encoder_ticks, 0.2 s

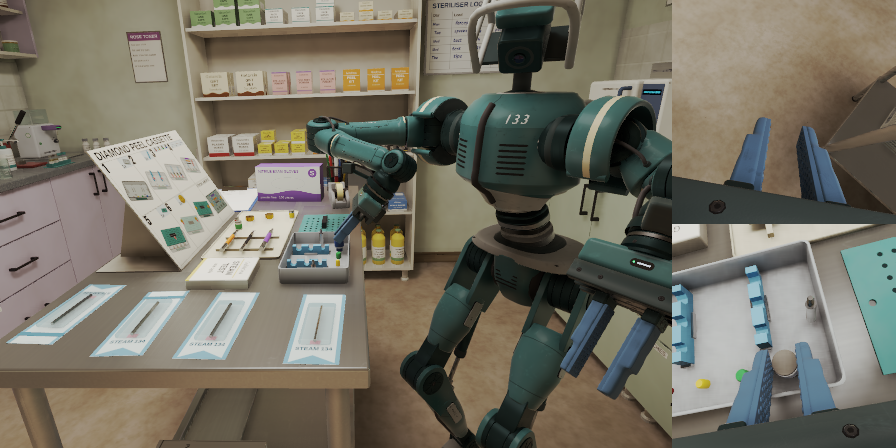R joints 90 35 -101 132 -127 109 129, 408 -170 43, 53 -37 -76, -57 -82 0, 21. L joints 24 61 0 107 -120 82 12, 516 436 110, 64 -3 -77, -6 -100 -1, 24. Torso joints 373. Base. Camera 875 575 367, -50 -81 -32, -85 53 -3
3076,2444,903,3546,603,3287,3517,21,2319,2748,2050,3264,684,2984,2181,24,373,0,0,2048

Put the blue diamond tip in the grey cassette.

3085,2440,882,3544,601,3274,3528,0,2321,2748,2050,3264,685,2985,2181,24,372,0,0,2048
